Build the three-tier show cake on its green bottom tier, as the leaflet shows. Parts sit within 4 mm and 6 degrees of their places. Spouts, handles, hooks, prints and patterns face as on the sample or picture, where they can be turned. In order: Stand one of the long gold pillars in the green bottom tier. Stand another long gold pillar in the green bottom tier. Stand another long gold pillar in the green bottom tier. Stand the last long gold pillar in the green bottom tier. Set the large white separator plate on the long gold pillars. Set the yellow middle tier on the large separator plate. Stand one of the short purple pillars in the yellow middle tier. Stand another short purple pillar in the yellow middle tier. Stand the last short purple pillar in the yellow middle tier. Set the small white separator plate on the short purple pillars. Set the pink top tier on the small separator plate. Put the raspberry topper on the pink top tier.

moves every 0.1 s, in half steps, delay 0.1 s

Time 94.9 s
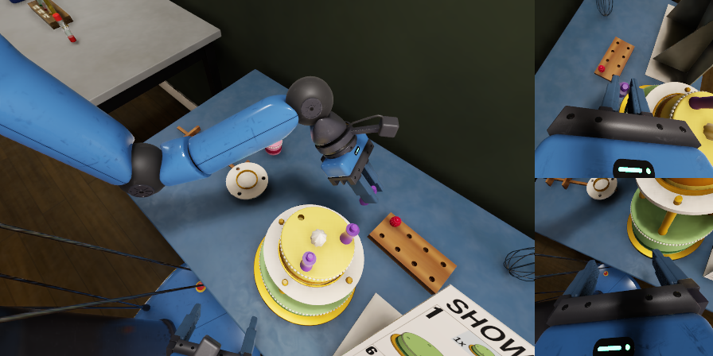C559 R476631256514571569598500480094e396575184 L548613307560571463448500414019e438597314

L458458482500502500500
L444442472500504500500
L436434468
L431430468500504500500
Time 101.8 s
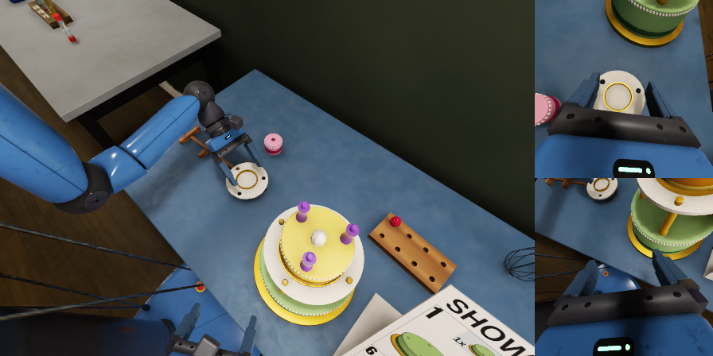C559 R476631256514571569598500480094e396575185 L482649342547570447425500434080e410602307

hold
L500500500500502500500
hold
hold
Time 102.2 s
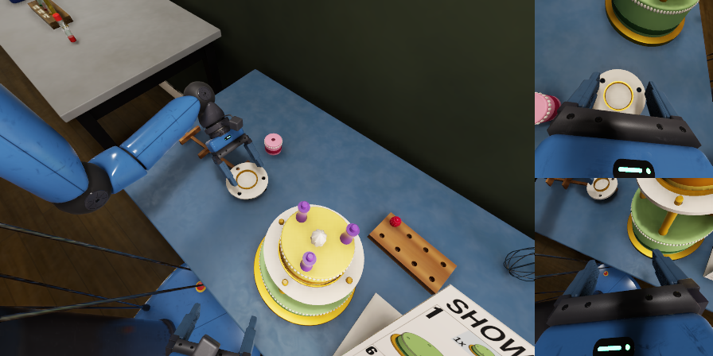C559 R476631256514571569598500480094e396575185 L482650342547570446425500434080e410602307

hold
L499512506
L497526510500498500500
L498534508
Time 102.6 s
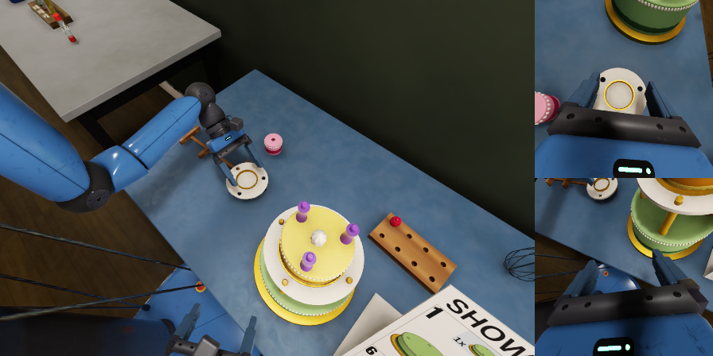C559 R476631256514571569598500480094e396575185 L482652343547570446425500434080e411602308

L500538504
L499528502502500501500
L500516500502500501460
L499508497500500500460
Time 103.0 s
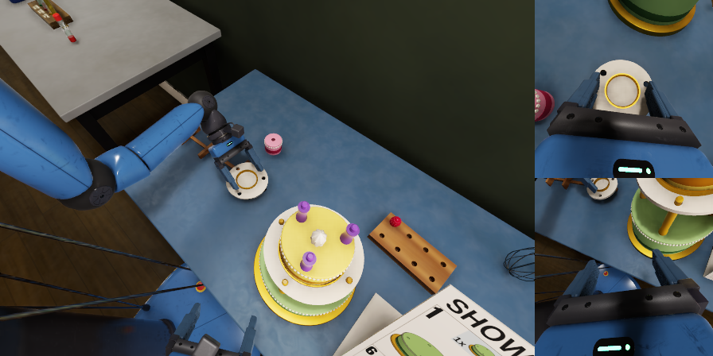C559 R476631256514571569598500480094e396575185 L482659344547571447425500434080e411602309

L500504500500500500460
L500502500
L500502500500500500460
L500502500500500500490
